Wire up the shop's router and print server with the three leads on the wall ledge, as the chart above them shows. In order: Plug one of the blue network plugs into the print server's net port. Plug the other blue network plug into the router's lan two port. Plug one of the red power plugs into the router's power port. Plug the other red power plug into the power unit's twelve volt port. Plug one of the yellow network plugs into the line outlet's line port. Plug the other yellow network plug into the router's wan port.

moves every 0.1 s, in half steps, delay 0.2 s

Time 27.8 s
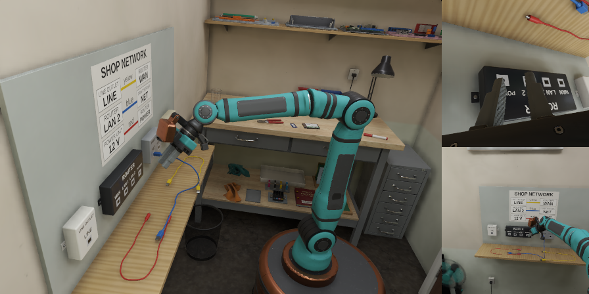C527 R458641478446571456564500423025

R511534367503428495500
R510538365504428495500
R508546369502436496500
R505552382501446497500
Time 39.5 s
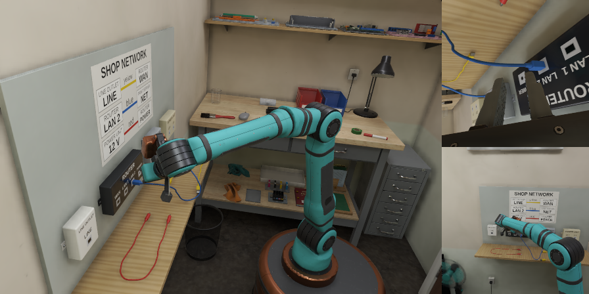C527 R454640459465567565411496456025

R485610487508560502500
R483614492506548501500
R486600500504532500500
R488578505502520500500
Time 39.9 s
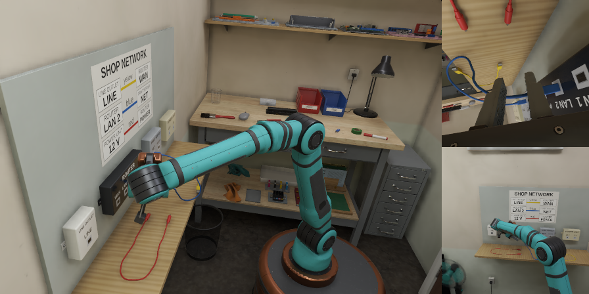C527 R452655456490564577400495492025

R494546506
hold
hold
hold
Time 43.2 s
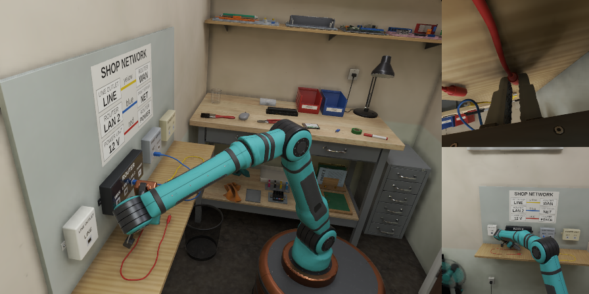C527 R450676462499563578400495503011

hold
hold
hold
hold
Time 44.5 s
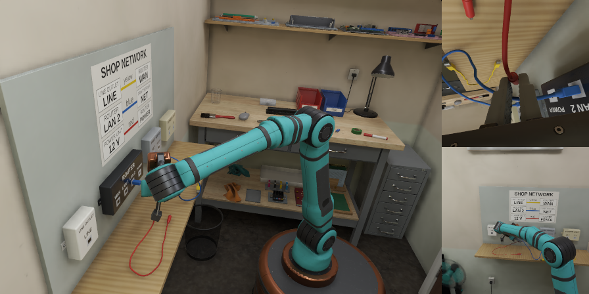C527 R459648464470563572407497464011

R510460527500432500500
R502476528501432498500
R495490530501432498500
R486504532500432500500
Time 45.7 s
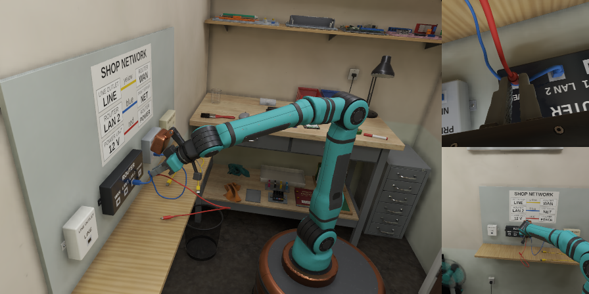C527 R449645478424563514482500402011

hold
hold
hold
hold
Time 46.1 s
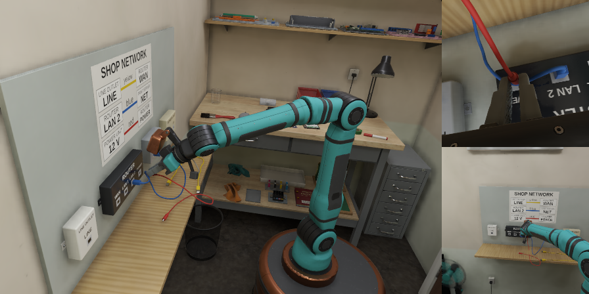C527 R448645478424564513484500401011

hold
R526494496498500488500
R551492490496502474500
R574486482493502457500
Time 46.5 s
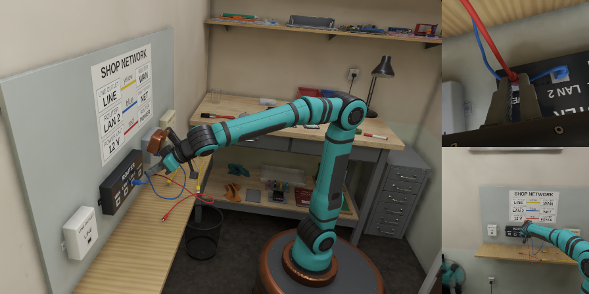C527 R448646478424564513484500401011

R582486478491500445500
R576486479489500439500
R568486480487498439500
R552486483489498447500
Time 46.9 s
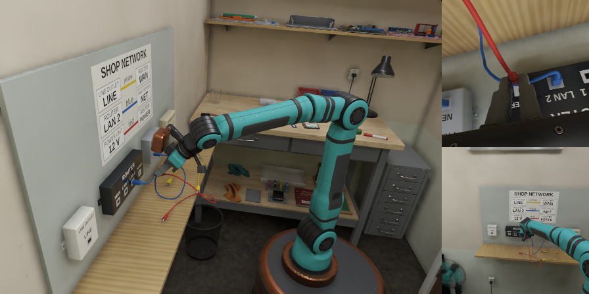C527 R459644476441580511483501401011

R538488487493500459500
R525490492496500474500
hold
hold
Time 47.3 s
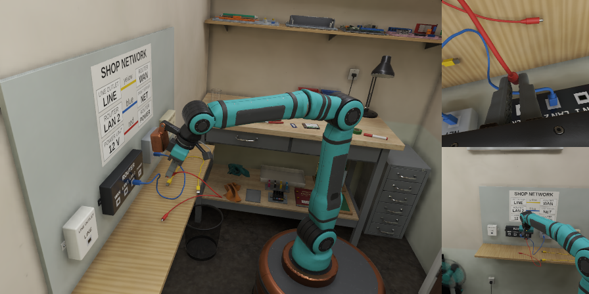C527 R467642473466594506484500401011

hold
hold
hold
hold
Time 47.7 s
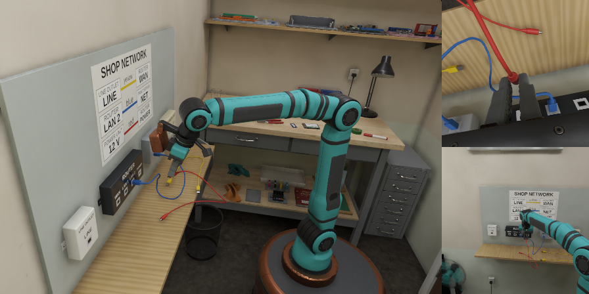C527 R468642472469595505484500401011

R501486504502500510500
R497476507504500524500
R487466510507500539500
R474466512508498549500
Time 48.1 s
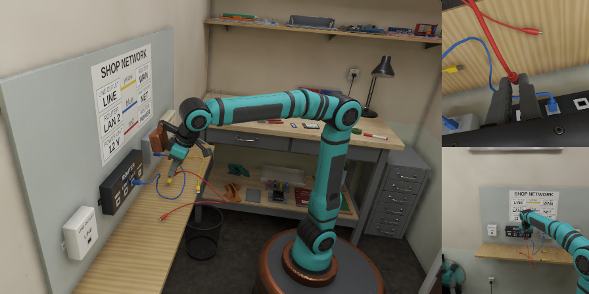C527 R467641472467594506484500401011

R450476518510498557500
R431490524508498561500
R419512525507498556500
R419530523505498546500
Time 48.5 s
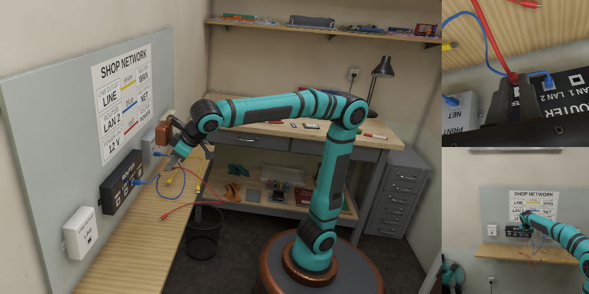C527 R462637475442581510484501401011

R438544516505498530500
R461548510
R483534505
hold
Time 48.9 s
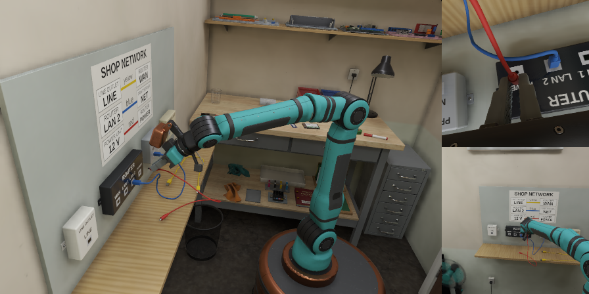C527 R449642478425565512485500401011

R500504502
hold
hold
hold
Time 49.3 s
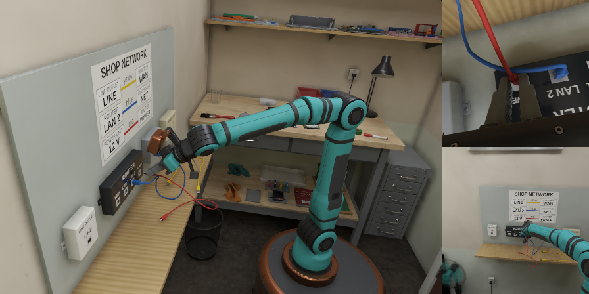C527 R448646478424563512485500401011

hold
hold
R498498502
R494498503
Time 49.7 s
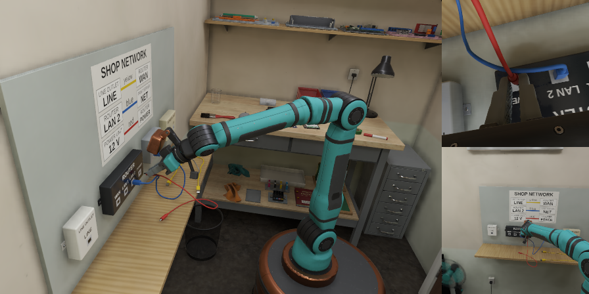C527 R448646478424564512485500401011

R490498503
R488498504500500502500
R488496504
R488496504
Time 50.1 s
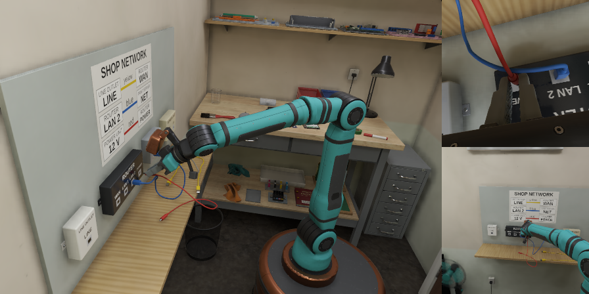C527 R446646479424564512485500401011

R490496503
R490498503
R488498504500500502500
R486500504
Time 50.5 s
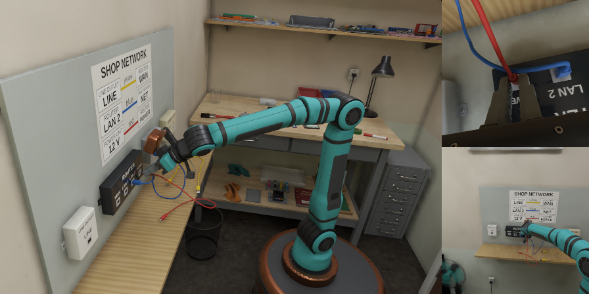C527 R444646479423563512485500401011

R486500504499500504500
R484500504
R483502505501500504500
R483502505
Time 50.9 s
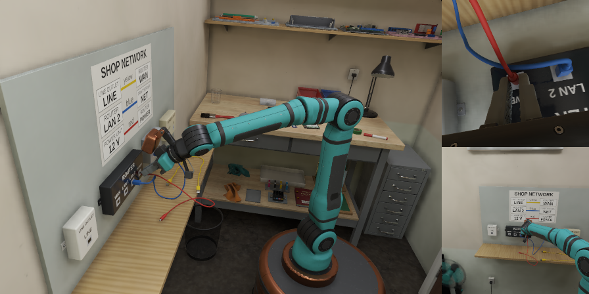C527 R443646479423563512485500401011

R484502504
R492500503
R496500503500500500500
R498500502
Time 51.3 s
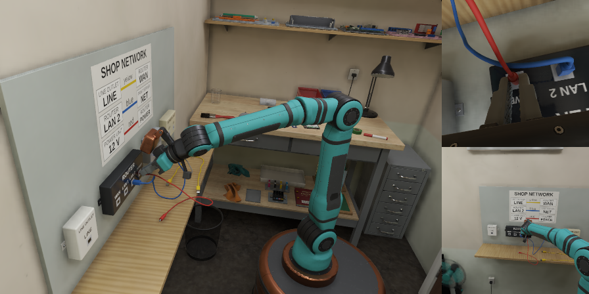C527 R442646479423562512485500401011

hold
hold
R498500502
R500500502500500500518
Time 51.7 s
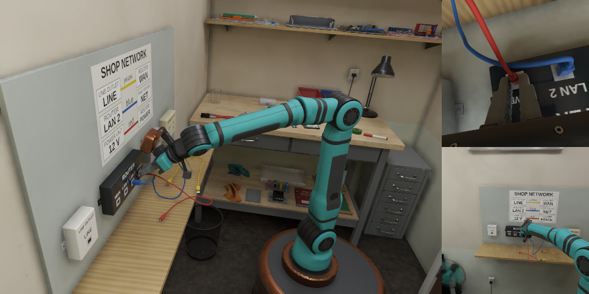C527 R442646479423562512485500401011

hold
hold
R504496501
hold
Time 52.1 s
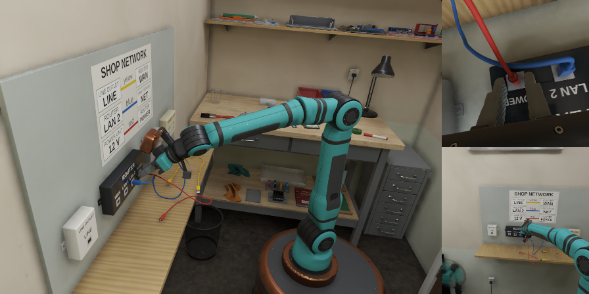C527 R441646479423563512485500401029

hold
hold
hold
R524484498500498500500
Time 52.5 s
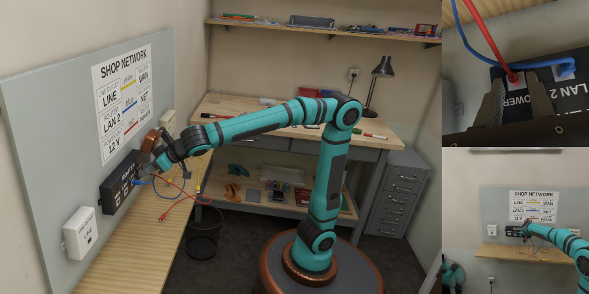C527 R442646479423562512485500401029

R550472495500492500500
R577458489499478496500
R589456486499464492497
R585464487499450488500
R578476488499442486500
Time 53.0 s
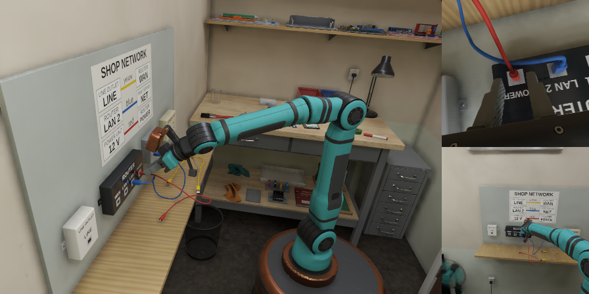C527 R450642478423563506492501400028

R568490490500438486500
R566500489501436488500
R563510490502434488500
R561518491503434490500
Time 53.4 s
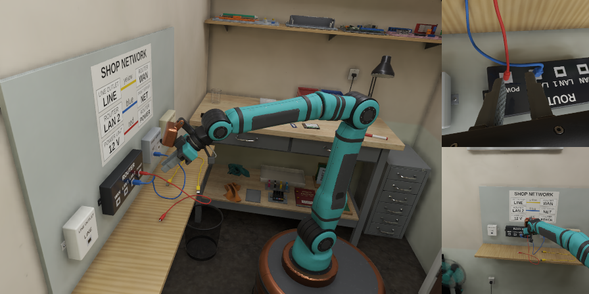C527 R463639476430569483524501403026

R557522493501436492500
R550524495502442492500
R543520497502454494500
R534518498504464495500
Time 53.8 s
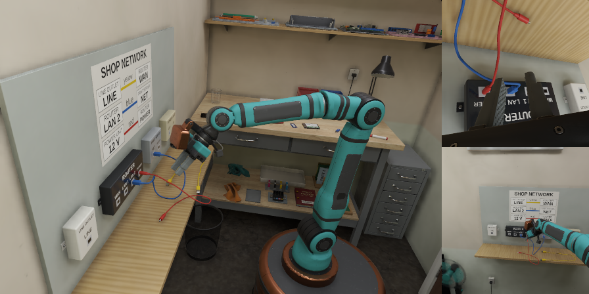C527 R472642475444573461558500418026

R523512499503478497500
hold
R504500501499496499500
hold
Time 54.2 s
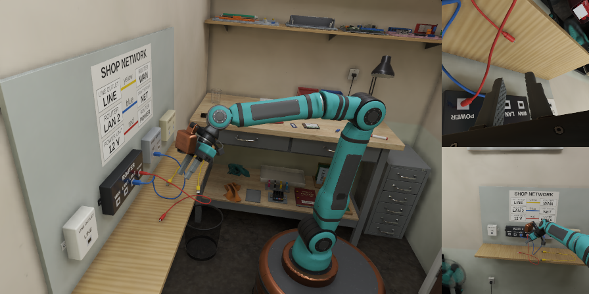C527 R477645474454575452573500431026

R501498501
hold
R508504509
R519518526500504500500
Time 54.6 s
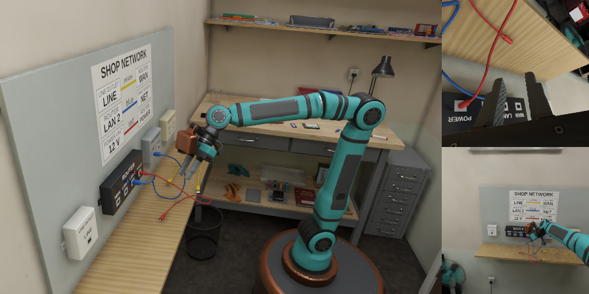C527 R477645474455575451573499432026

R531536545501508499500
R538556555503512500500
R536576554501512501500
R528592542
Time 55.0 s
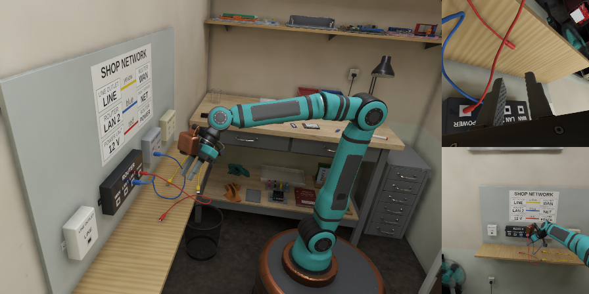C527 R481649479454575453571499430026

R515600522
R496602499501498499500
R474588473501492499500
R450560448501486499500
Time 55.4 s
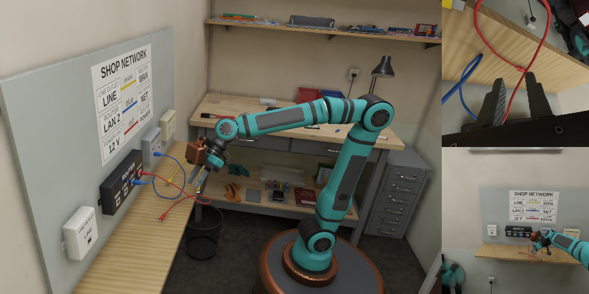C527 R484664485452575455568500427026

R435528435500482500500
R430504429500478500500
R434490436500480500500
R442484447500482500500
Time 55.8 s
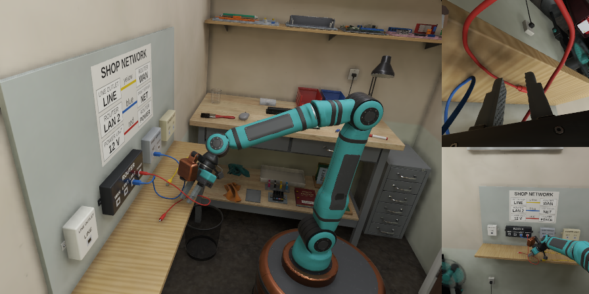C527 R476674477456576452574500433026

R458484462498486501500
R477490480
hold
R499496498
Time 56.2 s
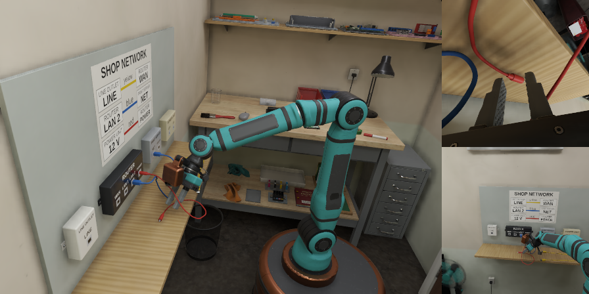C527 R466673468461576448580500441026

hold
hold
R490502490497492502500
R479508478494486505500
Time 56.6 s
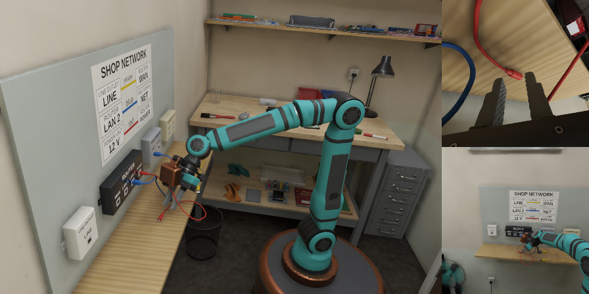C527 R466672467462576447581500441026

R472518471492482506500
R473522470490484507500
R479522475493488504500
R486518480495492503500
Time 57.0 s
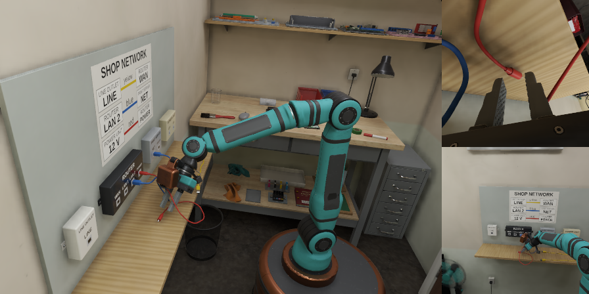C527 R462675464464573442585500447026

R493512488
R498506492
hold
hold
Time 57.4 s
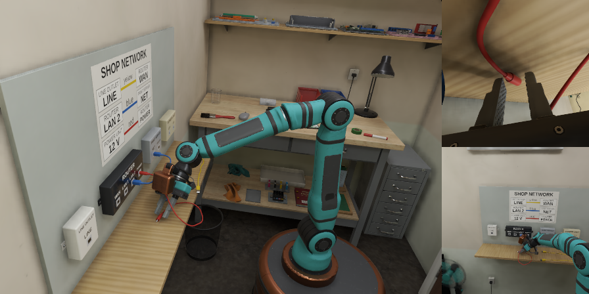C527 R459678461465571438587500451026

hold
R501498502500500500474
hold
hold
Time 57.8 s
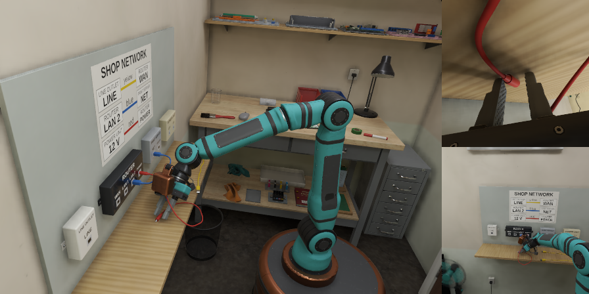C527 R459678460465571438587500451026

hold
R504494503
R509488509
R519480517
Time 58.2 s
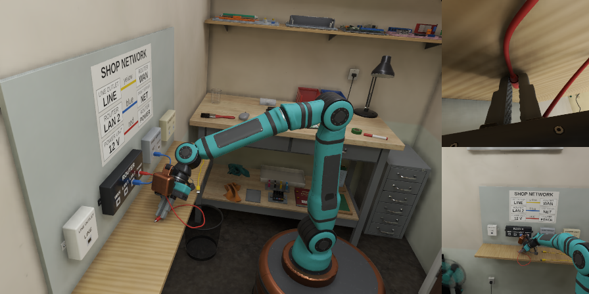C527 R459678460465571438587500451011

R527468528
R528468530
hold
R509490509
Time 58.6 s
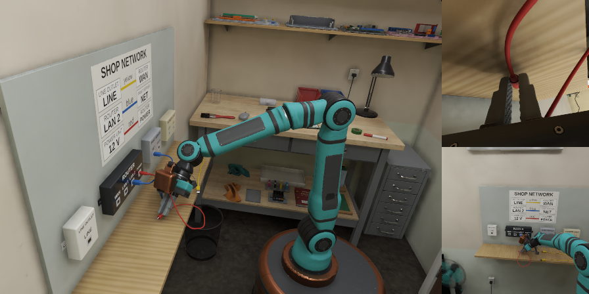C527 R462675463465571438587500451011

hold
R503496501
hold
hold
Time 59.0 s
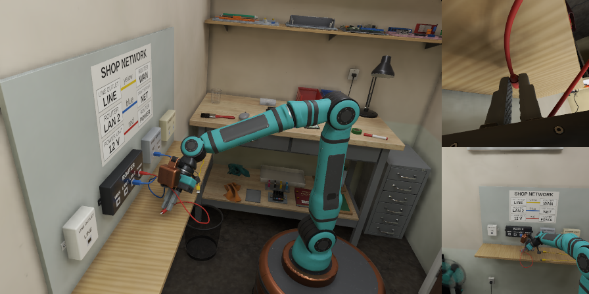C527 R464673465466571438587500451011

hold
hold
R520498516500508500500
R540498535502516499500
R565494557503526498500
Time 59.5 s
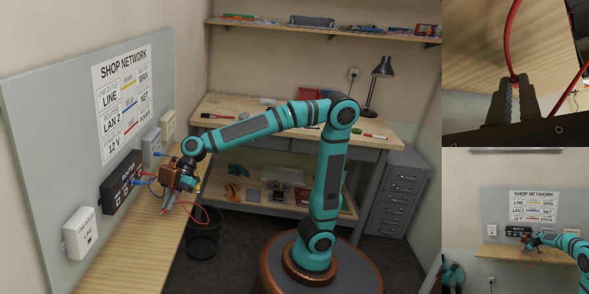C527 R464673466465571439587500450011

R579492572505532497500
R588484583505534497500
R591472590505534496500
R582446585505532496500
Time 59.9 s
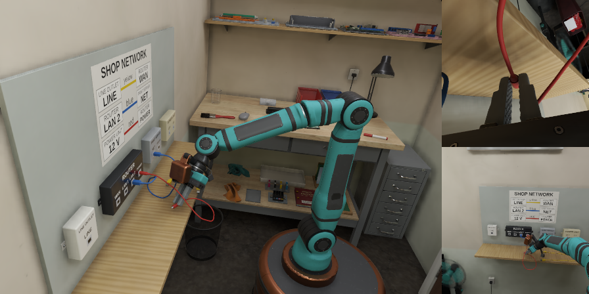C527 R476673476457572446578500437011

R571420579503530497500
R549396567504528499500
R533380558503528500500
R514372554501528498500
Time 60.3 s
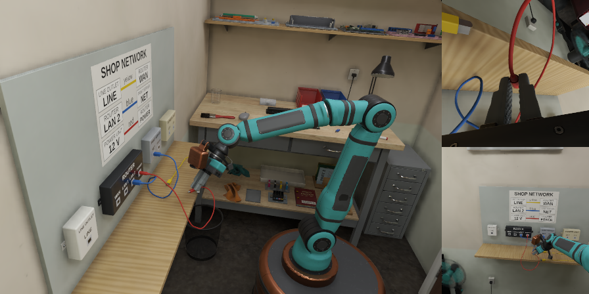C527 R488661490449574456565500424011

R503370558500530500500
R491376567500534500500
R485384581501540503500
R477400598501544503500
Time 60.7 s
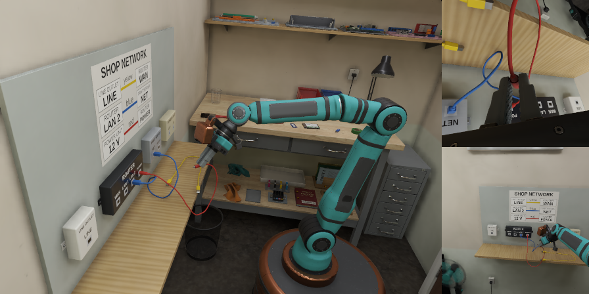C527 R489640500443574465551499414011

R471418613501546503500
R467446625501546503500
R464472634501546503500
R464498638501542504500
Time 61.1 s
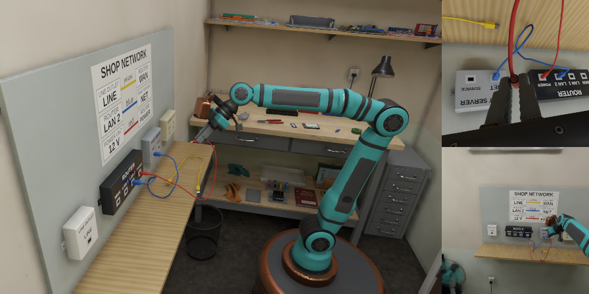C527 R485626517435574481528499404011

R464518637501538504500
R463538634502534502500
R461550629502532502500
R457562620502526502500
